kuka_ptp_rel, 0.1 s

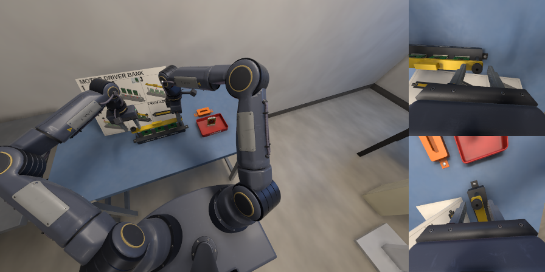R joints -10 46 17 74 148 -72 137, 545 -68 109, 0 0 -100, -98 20 1, 50. L joints 26 58 68 78 112 -92 -139, 546 166 109, 0 0 -100, 5 100 0, 50. Torso joints 495. Base. Camera 41 -24 646, 52 -19 -83, -35 -94 0

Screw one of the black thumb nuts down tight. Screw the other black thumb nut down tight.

R: PTP_REL {A1 0.04, A2 -0.60, A3 0.77, A4 -0.70, A5 -0.06, A6 -1.50, A7 -2.66}
L: PTP_REL {A1 -0.18, A2 -0.56, A3 0.89, A4 -0.71, A5 0.38, A6 -1.33, A7 2.48}
